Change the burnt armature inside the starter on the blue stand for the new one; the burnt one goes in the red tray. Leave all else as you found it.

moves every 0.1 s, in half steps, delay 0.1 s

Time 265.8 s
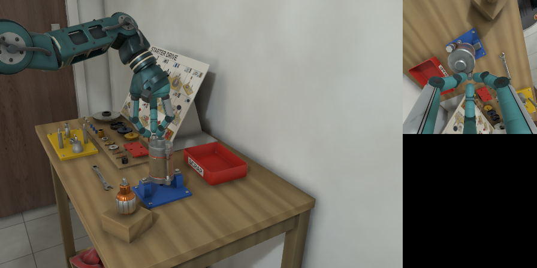C523 R470582457504600506422500563015t500484653i513508652m486508652e413523414

R500500500505620503500
R500498500507618505500
R502498499507600505500
R503498497503558503500
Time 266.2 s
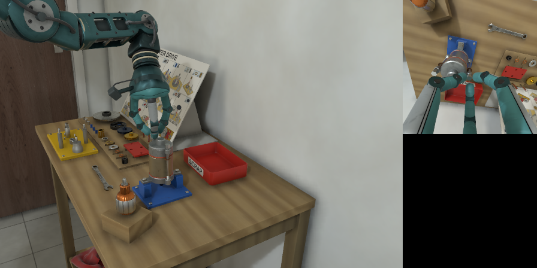C523 R470582458506600506486495599015t500484653i514508652m486508652e421513421

R500500497
hold
hold
R501508502500500503500t500505500i496498500m503498500
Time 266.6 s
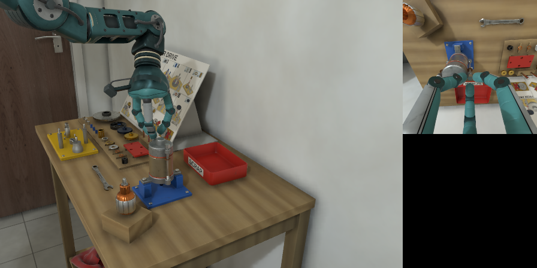C523 R470582457506600505502494600015t500484653i514508652m486508652e425508423

R503516500497494505500m504498500
R504512502496460501500t500505500i496498500
R501504502496422498500t500502499i497498499m503498499
R497502500496404495500t500505497i491495495m507496496
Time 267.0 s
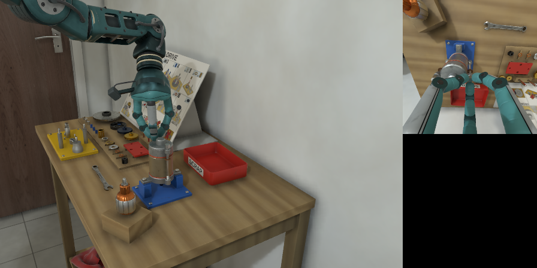C523 R471584457504600504483497599008t500489653i512507653m490506652e425506425

R498504501496400495500t500509495i487492492m511494493
R500502500496400495500t500510494i487492491m512493492
R500502500496400495500t500510495i488493492m511494493
R500502500498398494500
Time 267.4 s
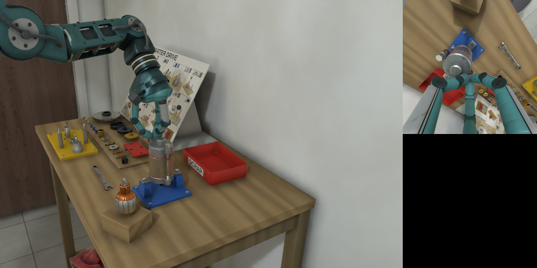C523 R471584458503600504417500556005t500489651i510506652m491505651e413523414

R499500498498400494500m510494494
R499500498497400497500
R499502498497400497500
R499502498497402497500
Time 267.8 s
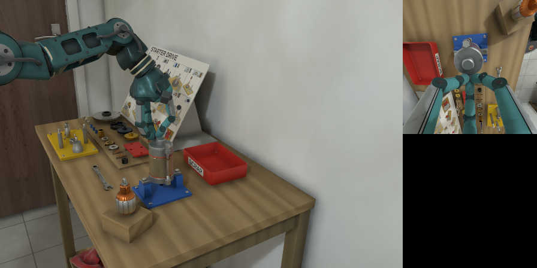C523 R470584458503600503400503495005t500489652i510506651m491505651e408529406

R499500498496408495500t500507497i491495495m508495496
R502492499499440496500t500502499i497498499m503498499
R502486499502484499500t500499500i501500500m499500500
R500488500501540502500i501501500
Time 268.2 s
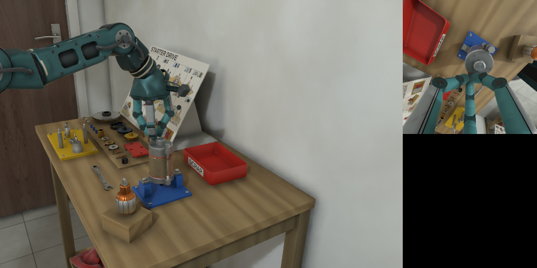C523 R471583457504600504416505446005t500490652i510506652m491505651e407532400

R499496498502584506500t500496500i503502500m497501500
R500500500504608505500t500496501i503502501m497502501
R501500502503616503500m497502501
R501500504504618502500t500498501i502501501m497502501
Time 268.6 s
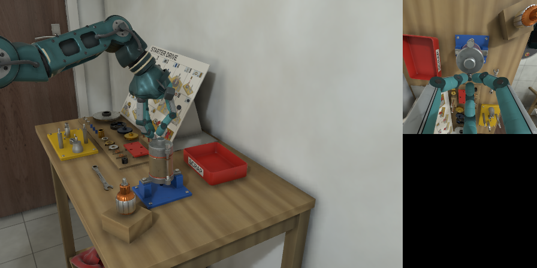C523 R470582457503600504401502514011t500486652i512507652m489507651e409528407

R501498502507620502500
R500498500507620502500t500499500
R500498500508620504500
R501500502507618505500
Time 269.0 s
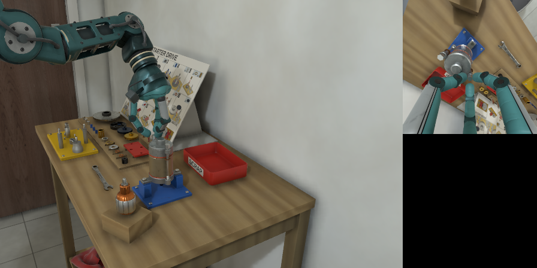C523 R470582457505600505438499578014t500485653i513508652m487508652e414522415

R503500500507616505500t500502500i499499500m501500500
R503504500502580506500t500505500i496498500m504498500
R502512499497532505500
R500512497495476504500m504498500
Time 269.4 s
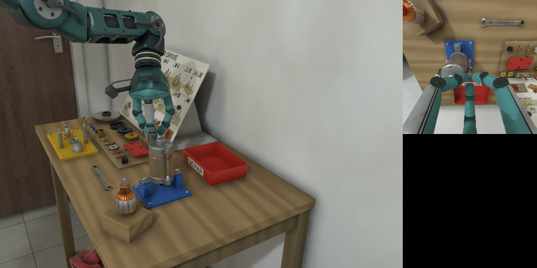C523 R471583458505600505500495600010t500487653i511507653m488507652e425508424

R500506500497434500500t500503498i496498497m503499498
R497504500497410497500t500507497i491495495m506496496
R498504501496400495500t500507496i490494494m507496495
R500502500496398495500t500508496i489494494m508495495
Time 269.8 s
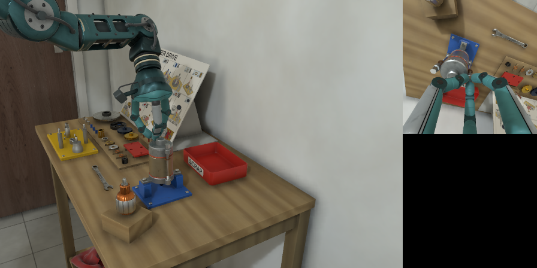C523 R471584457503600504447498585006t500489652i510506652m491505651e418516419

R500502500496398495500t500509496i488493494m509495495
R497502500496398495500t500510496i487493493m510494495
R499502498496400495500t500510495i486492492m511494494
R499502498498400494500
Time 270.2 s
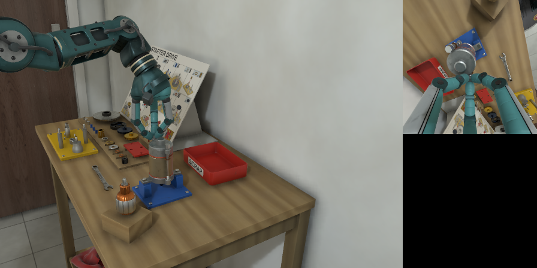C523 R470584458503600504407501536005t500489652i510506652m491505651e412525412

R499502498498400494500
R499502498497400497500
R499502498497402497500i488493493m509495495
R502496499499430496500t500504498i494497497m504498498
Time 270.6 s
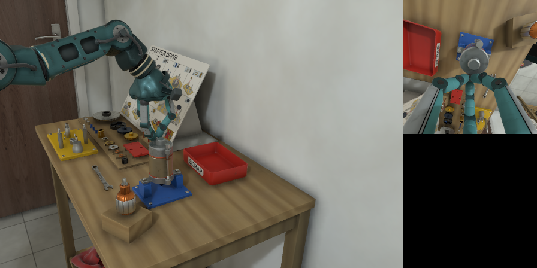C523 R470584458503600503406504465005t500489652i510506652m491505651e407531402

R502488499500470497500t500499500i501500500m499500500
R500488500501524502500
R500494500503572503500t500497500i502501500m499501500
R500498500504604505500t500496500i504502500m497502500
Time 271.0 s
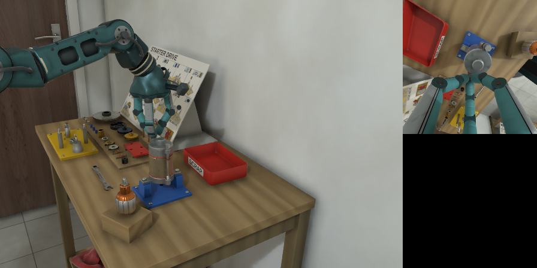C523 R470582457503600504409504459006t500489652i510506652m491505651e407532400

R501498502504614505500t500496500m497502501
R501500502505618503500m497502501
R501500502505620503500
R501500502505620503500i501500501
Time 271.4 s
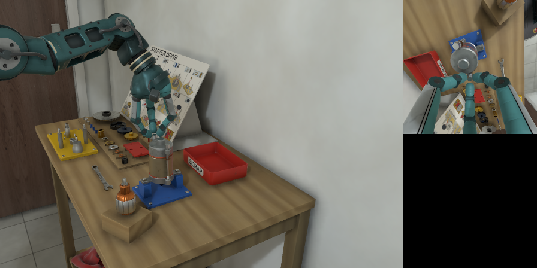C523 R470582457504600505413501549014t500484652i513508652m487507652e411525412

R501498502507618502500
R500498500508618504500
R500498500507620505500
R502504499502594506500t500504501i495497500m503498501
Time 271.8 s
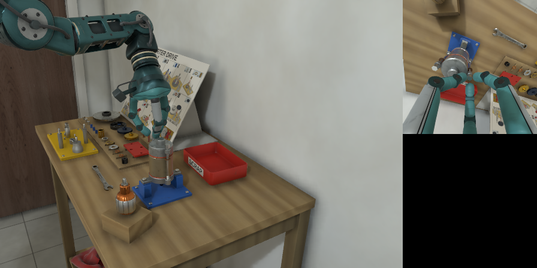C523 R470582458506600506470496595015t500484652i514508653m487507652e418516419

R502512499498548507500
R502514499495492504500t500505500m504498500
R500506500497444500500t500503499i496498498m504498498
R497504500497414497500t500505497i491495495m507496496
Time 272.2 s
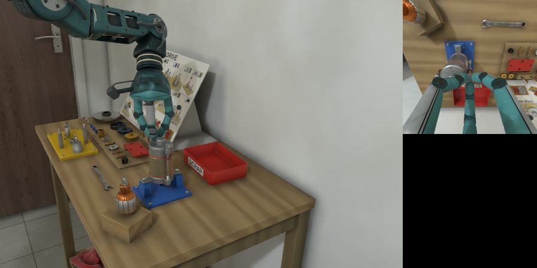C523 R471584458504600504485497599008t500488653i511506653m490506653e424508424

R500504500496402495500t500507496i488493493m509495494
R500504500495398497500t500508495i488493492m510494493
R500502500496398495500t500509495i487492492m512493493
R500502497496398495500
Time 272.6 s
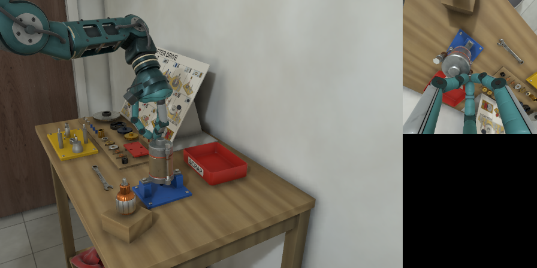C523 R470584458503600504430499571005t500489652i510506652m491505651e417518418

R500500497496400495500
R500500497496400495500
R500502497498400494500
R500502497499400496500
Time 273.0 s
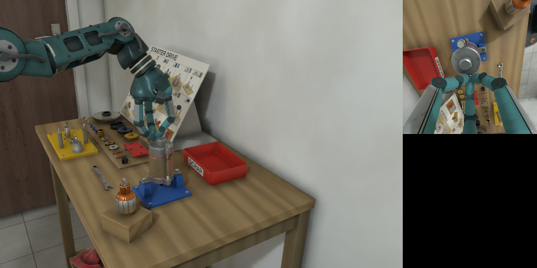C523 R470584458503600503400503507005t500489652i510506652m491505652e409528408

R502500499497400497500
R502496499499418496500t500505498i493496496m506496497
R502490499500456497500t500501500i499500500m501500500
R502486499502506499500t500499500i501500500m499500500
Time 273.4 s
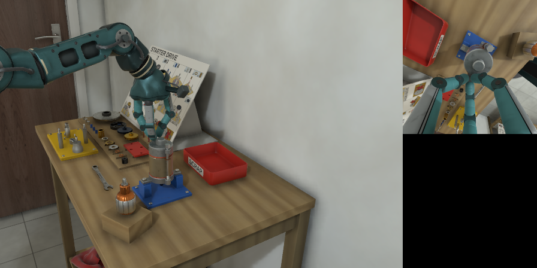C523 R470584457503600503415505447006t500488652i510506652m491505652e407532400

R502490499503560503500t500498500i501501500m499500499
R500498500504596505500t500496500i503501500m498501499
R500500503504612505500i503502500m497502500
R500500503504618505500t500498500m497502501
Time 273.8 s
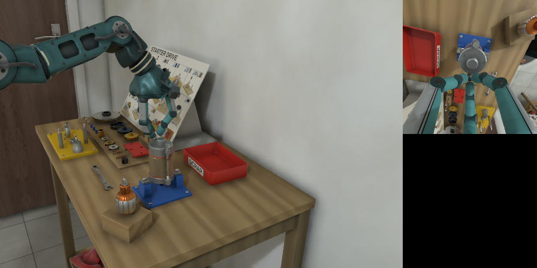C523 R470582457503600504400503491009t500486652i511506652m490506651e407531403

R500500503505620503500i502501500
R500500503507620502500m498501501
R500498500507618502500
R500498500507618502500
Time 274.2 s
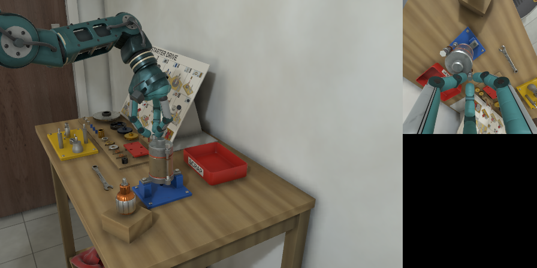C523 R470582458505600506428499570014t500485652i513508652m487507652e413523414

R500500500507618505500
R502498499505604506500
R502498499501564504500
hold
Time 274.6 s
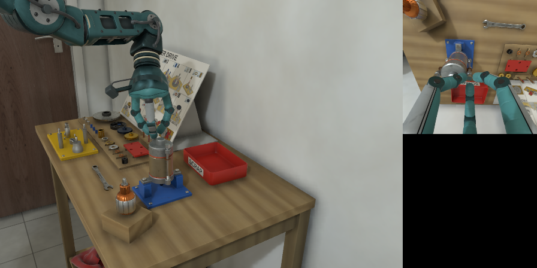C523 R470582457506600505498495600014t500485652i514508652m487508653e423510423

hold
R500498497
hold
hold
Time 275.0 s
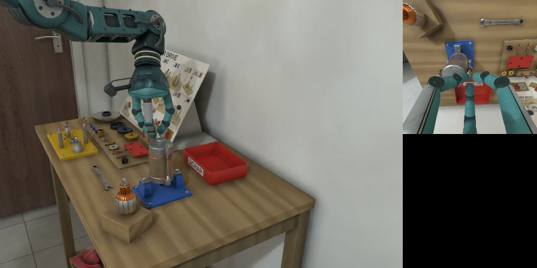C523 R470582457506600505501495600014t500485652i514508652m487508653e425508424

R503510503500500503500t500503500i497498500m503498500
R503516503498494504500t500504500i496498500m504497500
R501512502496462501500i496498500
R498504501496428498500t500501500i497499499m503498499
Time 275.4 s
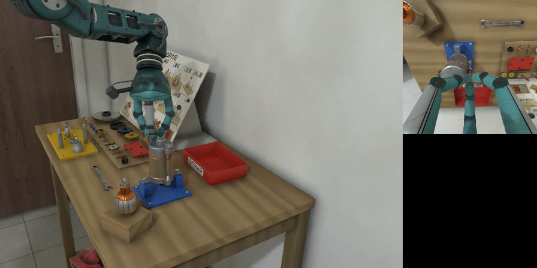C523 R471584457504600504497496600009t500487652i512507653m489506653e427504426

R497502500497408497500t500504498i493496496m506496496
R499502498496400495500t500508496i488493493m511494493
R500502500496400495500t500509495i487493492m512493492
R500502500496400495500
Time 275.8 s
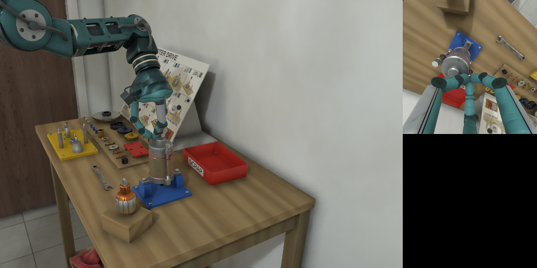C523 R470584458503600504436499577006t500489652i510506652m491505652e418517419

R499500498498400494500
R499500498498400494500
R500500497497400497500
R502500499497400497500
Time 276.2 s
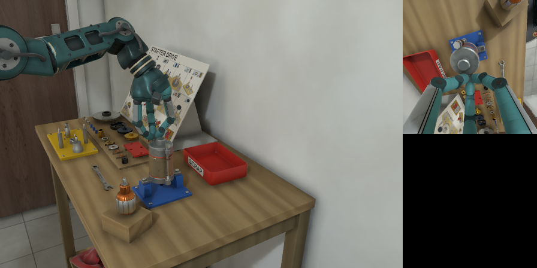C523 R470584458503600504401503516005t500489651i510506652m491505651e409527409

R502500499496400495500
R502498499498406494500t500507497i491495495m508495495
R502492499499438496500t500503499i496498498m503498498
R502486499500480500500t500499500i501500500m499500500
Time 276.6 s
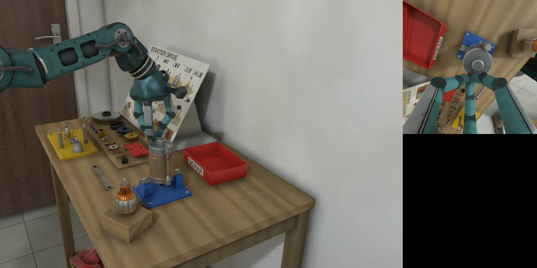C523 R470584457504600503415505447006t500488652i510506652m491505652e407532400

R502486499503534503500
R500494500504580505500t500497500i502501500m499501500
R498500501504606505500i503502500m497502500
R500500503503616503500t500498501i503502501m497502501
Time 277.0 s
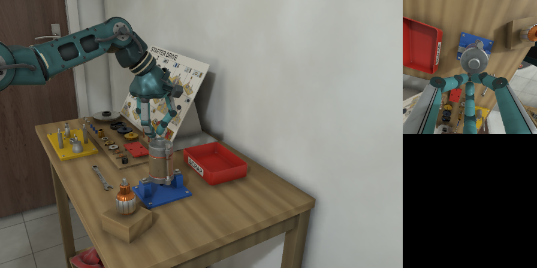C523 R470582457503600504402504480008t500487651i511506652m490506651e407531402

R500500503505620503500t500498501m497502501
R500500503505620503500
R500500500507620502500
R500498500507620502500
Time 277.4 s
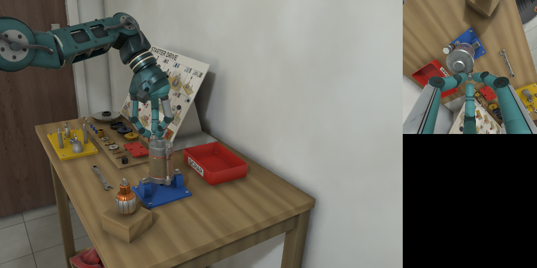C523 R470582458505600505428500570014t500485652i513508652m487508652e414522415

R500498500507618505500
R501498502506616508500t500501500i499500500m501500500
R503506500502584506500t500505500i496498500m504498500
R502514499497538505500
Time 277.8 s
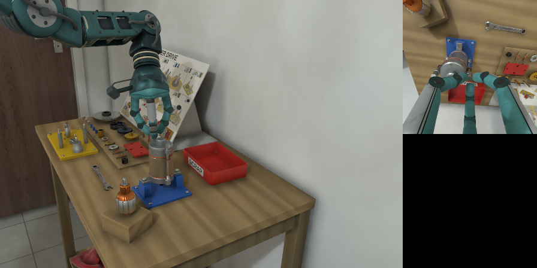C523 R470582458506600506493495600013t500485652i513508652m487507652e422511422

R500512497495482504500t500501499i498499499m501499499
R500504500497436500500t500503498i495497497m504498497
R500504500497410497500t500506497i492495495m507496496
R499502498496402495500t500507497i491495495m508495496
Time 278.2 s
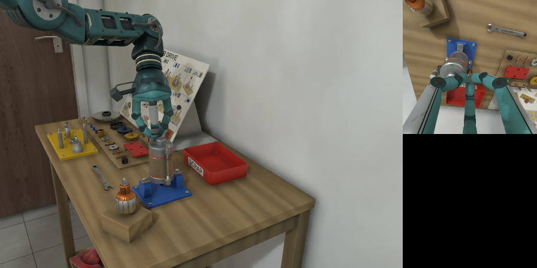C523 R471584458503600504473497596008t500487652i511506652m490506651e424508424

R499502498496400495500t500508497i491495495m508495496
R502502499496400495500t500508496i490494494m509495495
R502500499496400495500t500509496i489494494m510494494
R499500498498400494500t500509495i488493493
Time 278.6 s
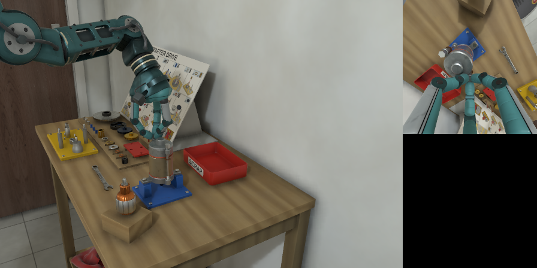C523 R470584458503600504411501546006t500489652i510506652m491505651e412524412

R500500497498400494500
R502500499497402497500
R502500499497402497500
R502500499496402495500t500508496i489494494
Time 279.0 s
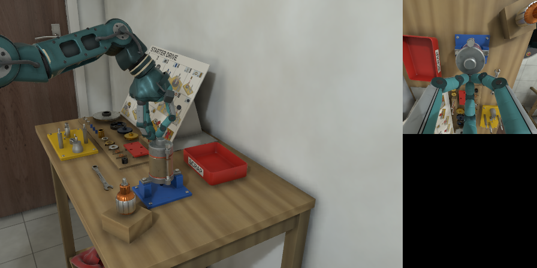C523 R470584458503600504401503485005t500489652i510506652m491505651e408530405

R502494499499426496500t500504498i495497497m505497497
R502488499499464498500t500499500i501500500m500500501
R502486499501518502500m499500500
R500492500503568503500t500497500i502501500m499501500
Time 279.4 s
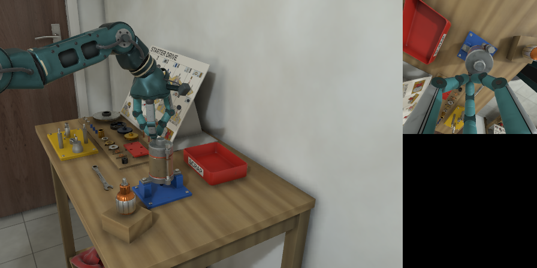C523 R471582457504600504415505447005t500489651i510506651m491505652e407532399

R498500501504600505500m498501500
R500500503504614505500t500497501i503502501m497502501
R500500503504620505500m497502501
R500500503505620503500
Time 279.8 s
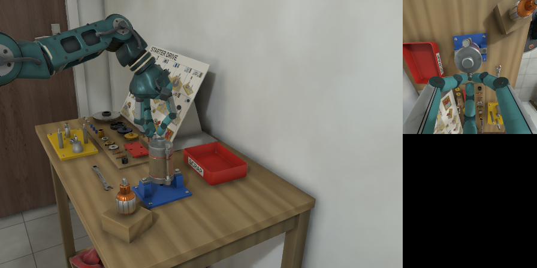C523 R470582457503600505404502527012t500485652i512507652m488507652e410527409

R500500500507620502500
R500498500507620502500
R500498500507618505500
R501500502507618505500
